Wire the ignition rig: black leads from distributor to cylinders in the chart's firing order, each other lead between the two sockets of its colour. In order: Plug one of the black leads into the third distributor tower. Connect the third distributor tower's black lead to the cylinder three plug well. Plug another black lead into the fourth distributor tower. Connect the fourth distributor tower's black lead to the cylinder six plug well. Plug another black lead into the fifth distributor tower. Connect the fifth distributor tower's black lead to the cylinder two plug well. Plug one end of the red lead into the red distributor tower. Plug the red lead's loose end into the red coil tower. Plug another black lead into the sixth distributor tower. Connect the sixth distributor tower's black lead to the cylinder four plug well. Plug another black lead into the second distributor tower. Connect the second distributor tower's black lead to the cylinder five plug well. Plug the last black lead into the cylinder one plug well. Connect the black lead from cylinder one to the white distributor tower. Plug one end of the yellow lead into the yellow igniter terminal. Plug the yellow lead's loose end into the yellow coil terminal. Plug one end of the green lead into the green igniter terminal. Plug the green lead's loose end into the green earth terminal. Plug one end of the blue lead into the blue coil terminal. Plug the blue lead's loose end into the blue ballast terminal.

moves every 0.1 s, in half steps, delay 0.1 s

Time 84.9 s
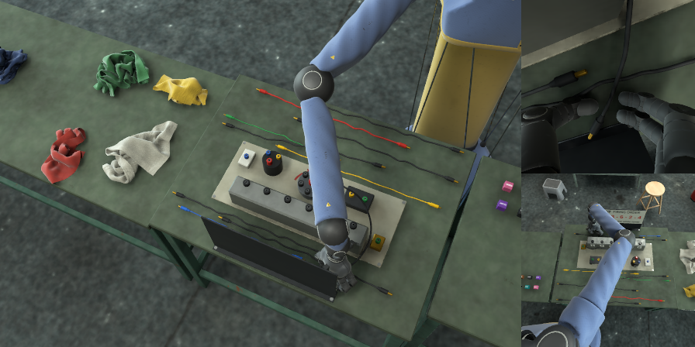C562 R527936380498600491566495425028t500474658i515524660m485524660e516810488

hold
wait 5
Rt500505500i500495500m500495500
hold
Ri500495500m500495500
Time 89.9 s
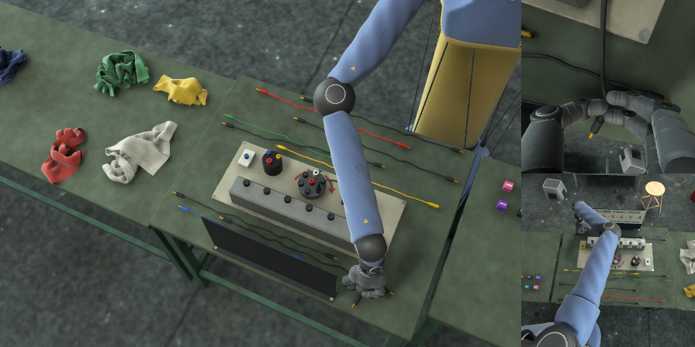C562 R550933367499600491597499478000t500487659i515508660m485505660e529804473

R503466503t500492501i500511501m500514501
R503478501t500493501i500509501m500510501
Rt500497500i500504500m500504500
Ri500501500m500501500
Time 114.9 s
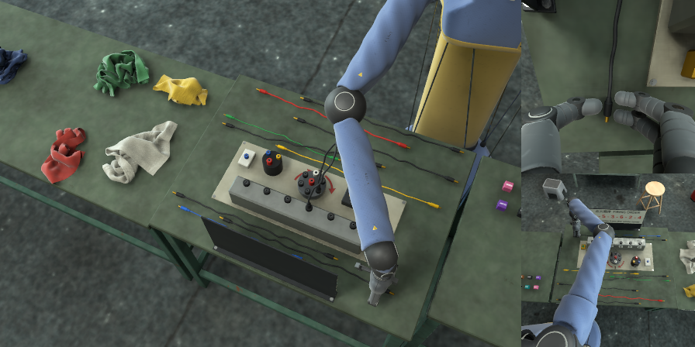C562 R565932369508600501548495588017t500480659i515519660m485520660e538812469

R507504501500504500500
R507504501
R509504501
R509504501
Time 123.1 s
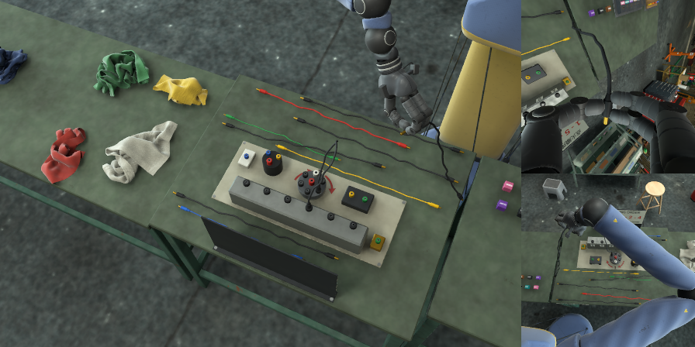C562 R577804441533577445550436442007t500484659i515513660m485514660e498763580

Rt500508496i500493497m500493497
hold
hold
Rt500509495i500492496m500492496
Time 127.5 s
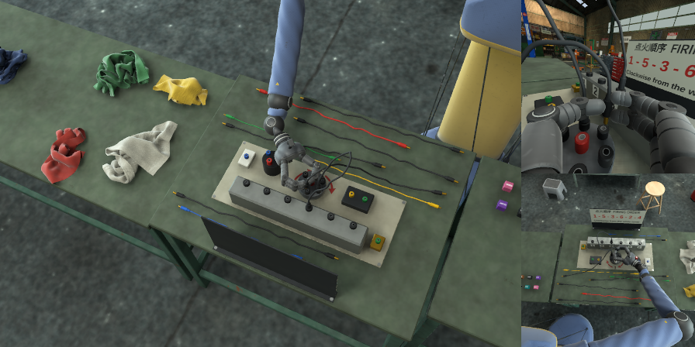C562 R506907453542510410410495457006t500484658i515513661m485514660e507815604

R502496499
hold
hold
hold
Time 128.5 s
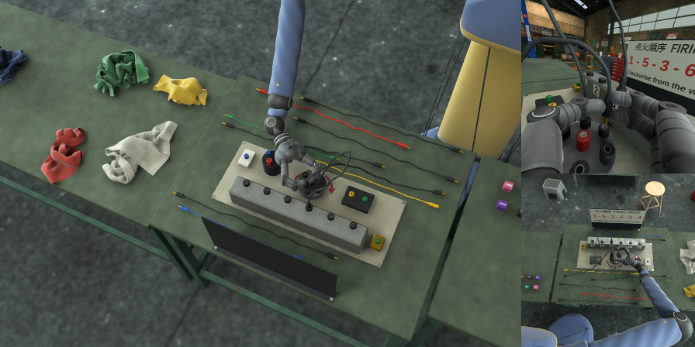C562 R506908454542509410410495457006t500484658i515513661m485514660e508816604

R504502500
R505502496
R505502496
R506502498
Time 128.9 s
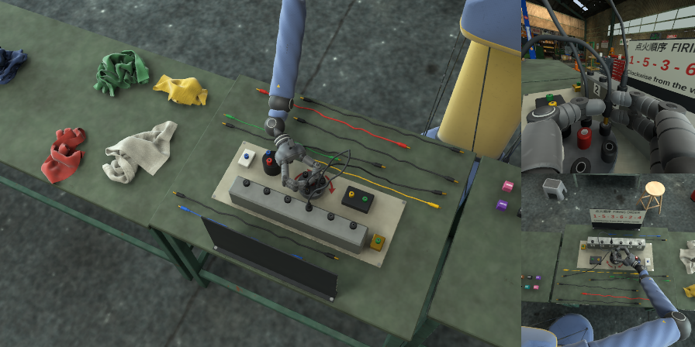C562 R507909453542508410410495457006t500484658i515513660m485514660e508818603

R506500498
R505500496
R505500496
R505502496
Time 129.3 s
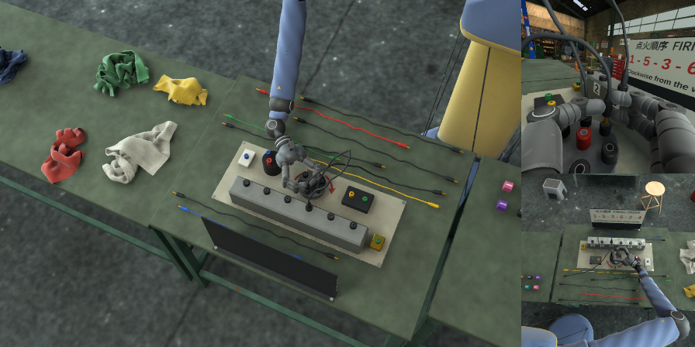C562 R507910452542508410410495457006t500484658i515513661m485514660e509819602

R505502496
R503496501
hold
hold
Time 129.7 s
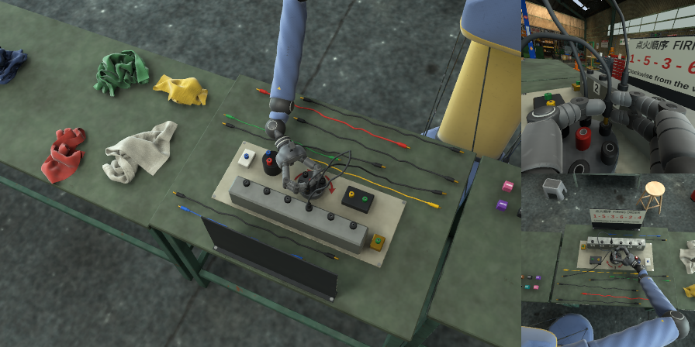C562 R507911452542508410410495457006t500484658i515513661m485514660e509819602

hold
hold
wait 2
R504498500
hold
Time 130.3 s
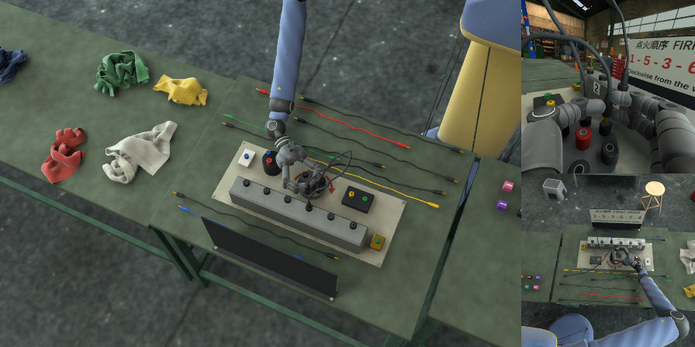C562 R507911452542508410410495457006t500484658i515513661m485514660e509819602

R503500503
hold
R503500503
R502502504
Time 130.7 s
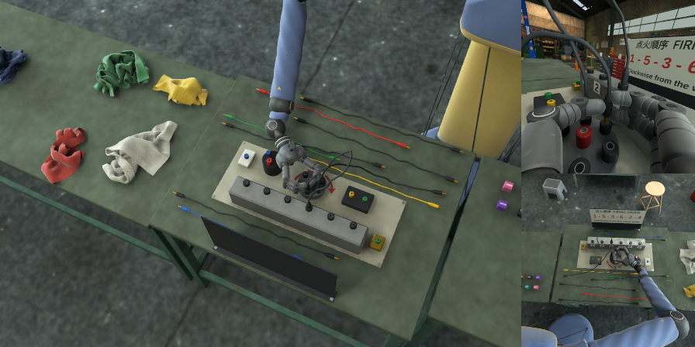C562 R507911452542508410410495457006t500484658i515513661m485514660e509819602

R502504504
R503504503
R503508503
R503510501
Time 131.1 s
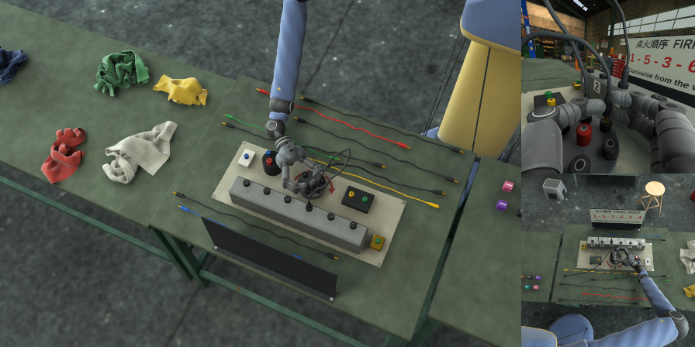C562 R507912453542508410410495457006t500484658i515513660m485514661e509820602

R503510501
hold
R503496501
hold
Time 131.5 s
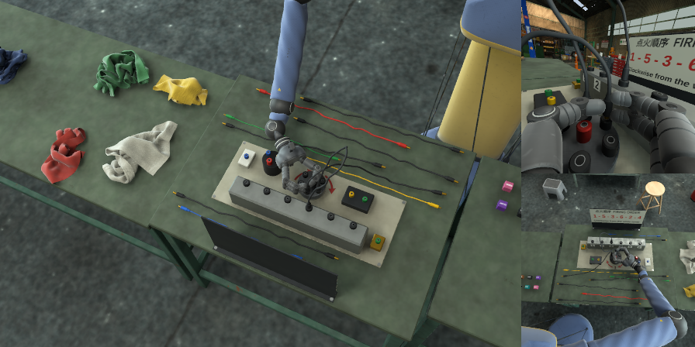C562 R507913453542508410410495457006t500484658i515513660m485514661e509821602

hold
hold
hold
hold
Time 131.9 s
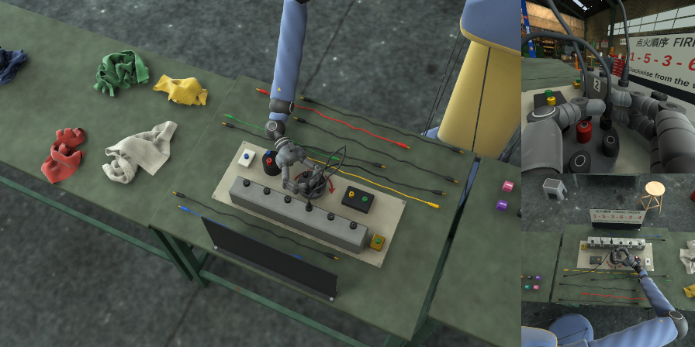C562 R507913453542508410410495457006t500484658i515513660m485514661e509821602

Rt500508496i500493496
Rt500504498i500497498m500496497
R504494500t500499500i500503499m500501499
Rt500497500i500505499m500503499
Ri500505500m500503499
R503496501t500497500
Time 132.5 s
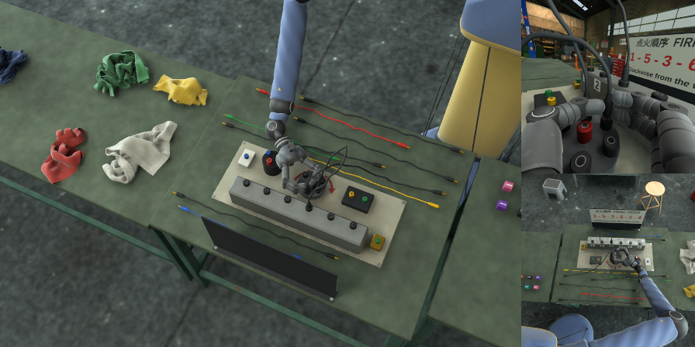C562 R507913453542508410410495457011t500483658i515516659m485516660e509821602

R503496501i500501501
R503494501503500501500t500500501
R504492498505500502500
R504490498506500504500t500501500
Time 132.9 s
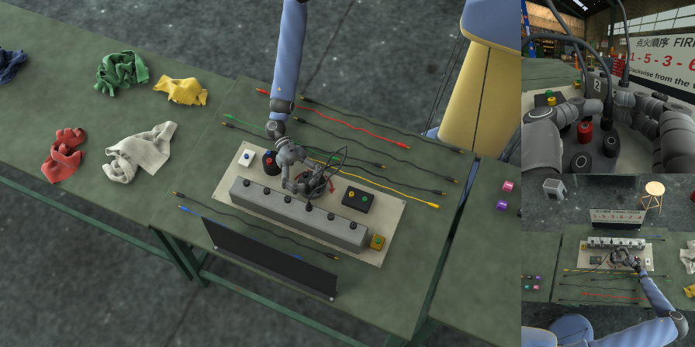C562 R507912453542509410410495457014t500481659i515518660m485518660e509819603

R506490498t500501499i500499499m500499500
R506490498505500502500t500505498i500496498m500496499
R503490497505500502500t500501499i500498499m500499499
Rt500505497i500496498m500496498
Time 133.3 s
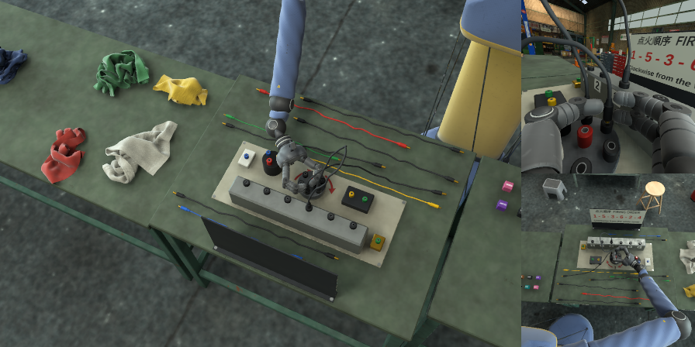C562 R507911452542513410410495457011t500483658i515516659m485516660e507815603

Rt500508495i500494497m500493496
Rt500511494i500491496m500490496
Rt500516491i500487494m500486493
Rt500516491i500487494m500486493
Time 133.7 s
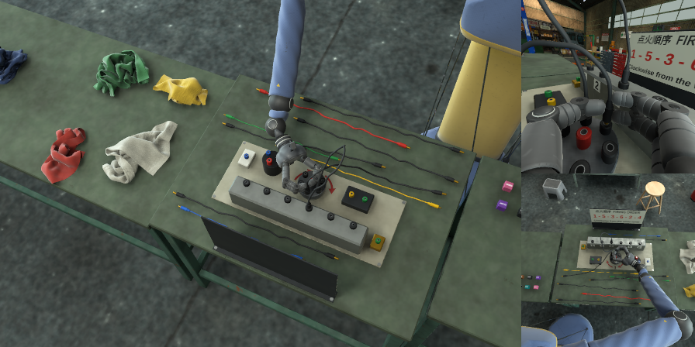C562 R507911452542514410410495457007t500485657i515513658m485515659e507815603

Rt500516491m500485493
Rt500516490i500487493
hold
Rt500517490i500486493
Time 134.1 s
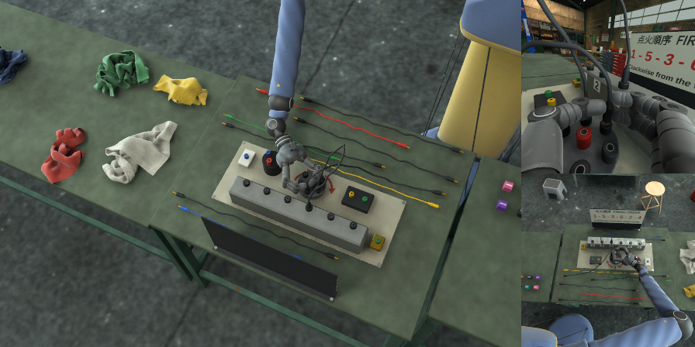C562 R507911452542514410410495457005t500486657i515513659m485515659e507815603

R504496500
R504504500
R502512499
R503522501
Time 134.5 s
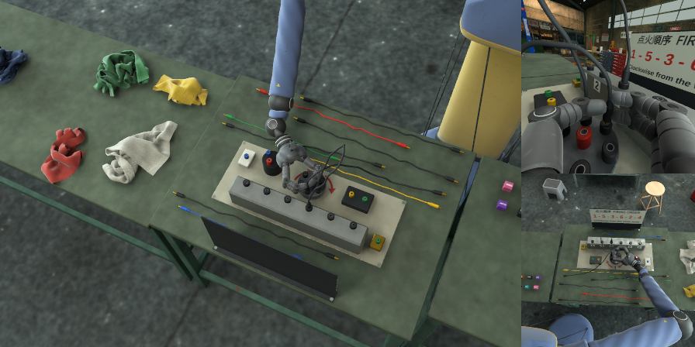C562 R507911452542514410410495457005t500486657i515513659m485515659e508816603

R503530501
R503536501
R503540501
hold
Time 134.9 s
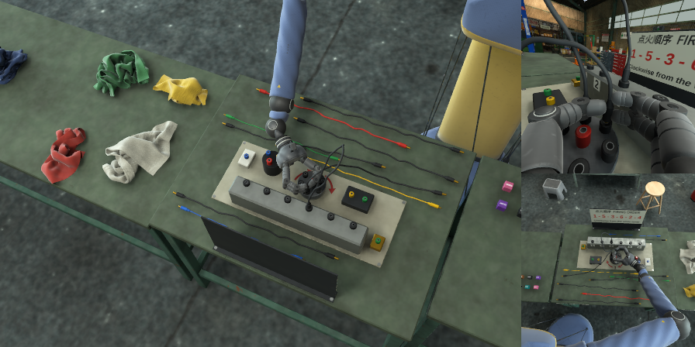C562 R508913452542514410410494457005t500486657i515513659m485515659e508818601

hold
R502518499
R502506499
R502504499
